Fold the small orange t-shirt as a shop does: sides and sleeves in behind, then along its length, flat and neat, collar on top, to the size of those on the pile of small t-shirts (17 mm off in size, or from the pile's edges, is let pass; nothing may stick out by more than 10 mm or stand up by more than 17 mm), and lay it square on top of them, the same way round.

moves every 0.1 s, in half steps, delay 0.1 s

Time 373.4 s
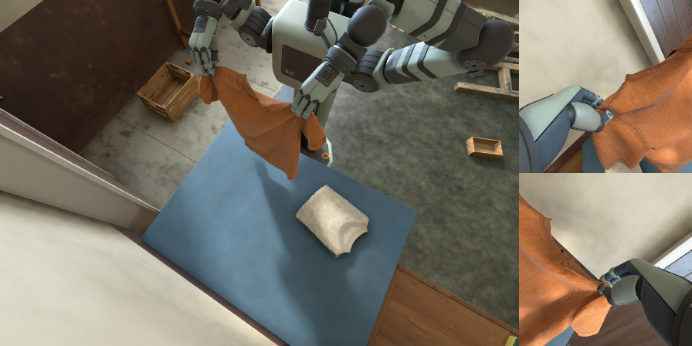C567 R468615372508595468457474413000t513542600i519548606m504548606r489541602e445593464 L522615339469595492558525578000t515457600i517449606m504456603r490457602e614592357

hold
hold
hold
R501498502
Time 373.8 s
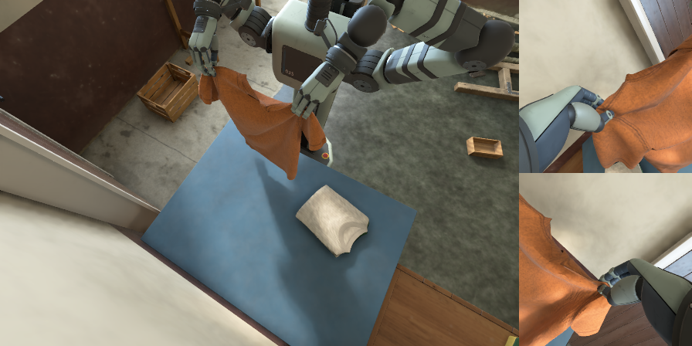C567 R468615372508595468457474413000t513542600i519548606m504548606r489541602e445593464 L522615339469595492558525578000t515457600i517449606m504456603r490457602e614592357

hold
hold
hold
hold
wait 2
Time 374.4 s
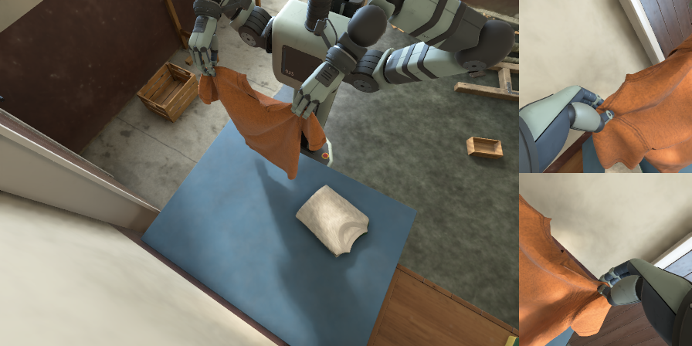C567 R468615372508595468457474413000t513542600i519548606m504548606r489541602e445593464 L522615339469595492558525578000t515457600i517449606m504456603r490457602e614592357

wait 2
R507498515509492498500 L507498512506508495500
R514498527516484495500 L517500525511516488500
R520498538519480495500 L528500534514520486500
R526500546519480495500 L534500542514520486500
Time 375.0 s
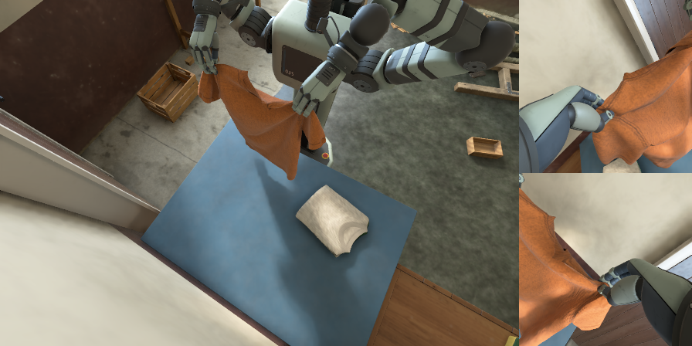C567 R470615374511596474462480410000t513542600i519548606m504548606r489541602e445593465 L523615342472596498563520575000t515457600i517449606m504456603r490457602e615592357

R531500555521480494500 L539500548516520485500
R532500559521480494500t505525483 L541500554515520483500
R533500560521480494500m500487493 L542500556515520483500
R533502560521480494500 L542502556516520485500
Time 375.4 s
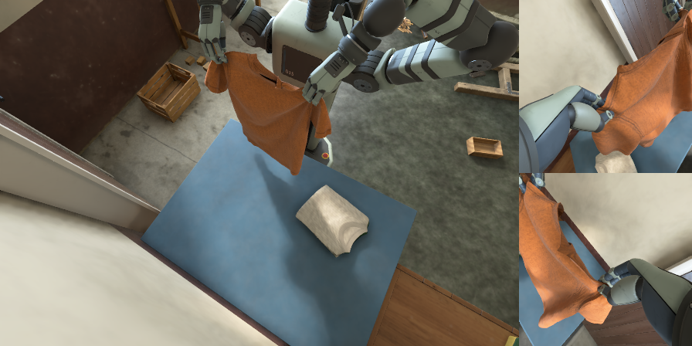C567 R476615385518598490475495403000t513543600i519547606m504548606r489541602e445594468 L531616351483598511575505566000t515457600i517449606m504456603r490457602e618593359

R534502558521480494500 L540502553516520485500
R531502555521478494500 L537502550516520485500e506502501
R528504547521478494500 L534504545516520485500e500500497
R521506539521480494500 L527504537514520486500
